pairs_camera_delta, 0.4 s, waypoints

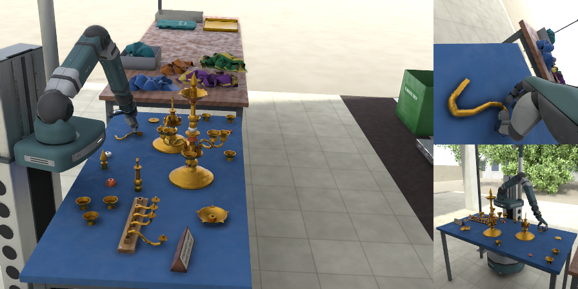R -379 -53 2256, 26 90 35, -14 -33 93, 10, tips 17 29 106, 18 65 108, 7 44 74. Base. Camera 931, 4 -91 -42

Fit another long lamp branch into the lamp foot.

position x=+0 y=+3 z=+2 rotation rx=+0.1 ry=+0.1 rz=+0.0 grip=-4 thumb thumb_x=+0 thumb_y=+4 thumb_z=+0 index index_x=+0 index_y=-5 index_z=+0 middle middle_x=+0 middle_y=-1 middle_z=+0 | base forward=+0 left=+0 turn_left=+0.0
